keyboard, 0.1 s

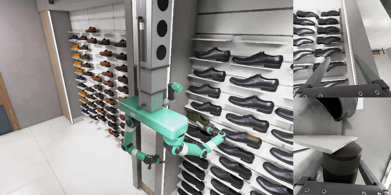R 503 794 1291, -37 0 93, -93 0 -37, 80. L 141 1123 1166, 55 57 61, -74 -1 67, 80. Base. Camera 2041, 0 39 92, 100 0 0

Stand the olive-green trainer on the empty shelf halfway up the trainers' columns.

R> a1 x40
